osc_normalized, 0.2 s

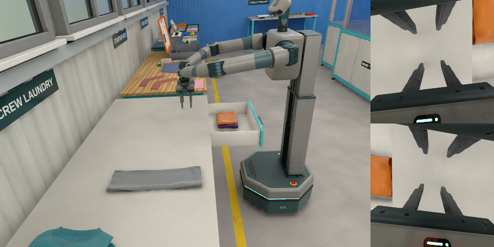R 706 -63 873, -1 7 -100, 100 0 -1, 52. L 705 46 872, -1 -7 -100, -100 0 1, 52. Base. Camera 576 1806 1632, 7 -89 -46, -100 -5 -6

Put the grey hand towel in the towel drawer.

[0.163, 0.036, -0.020, 0.000, 0.000, 0.000, 0.18, 0.165, 0.018, -0.021, 0.000, 0.000, 0.000, 0.19, 0.000, 0.000, 0.000]
